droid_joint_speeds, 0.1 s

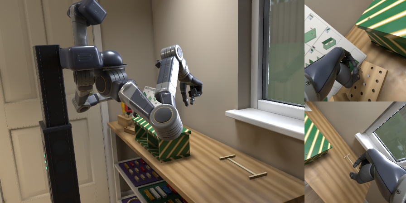R joints 71 70 -51 123 74 -99 23, 403 -259 1092, 0 0 -100, 97 26 0, 7, tips 15 31 125, 15 62 125, 6 44 74, -10 40 66, -21 39 60. L joints 81 52 -75 74 75 -63 -43, 492 437 838, 0 -1 -100, -91 41 0, 0, tips 18 -36 106, 19 -53 108, 6 -45 65, -10 -43 57, -22 -41 52. Torso joints 590. Base. Camera -253 -1188 1330, 45 87 -20, 88 -47 -6

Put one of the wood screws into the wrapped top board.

[-0.01, 0.01, 0.00, 0.00, 0.00, 0.00, 0.01, 0.93, 0.000, 0.000, 0.000, 0.000, 0.000, 0.000, 0.000, 0.000, 0.000, 0.000, 0.000, 0.000, 0.000, 0.000, 0.000, -0.04, 0.36, -0.14, 0.59, 0.04, -0.10, 0.79, 1.00, 0.000, 0.000, 0.000, 0.000, 0.000, 0.000, 0.000, 0.000, 0.000, 0.000, 0.000, 0.000, 0.000, 0.000, 0.000, 0.000, 0.000, 0.000, 0.00]
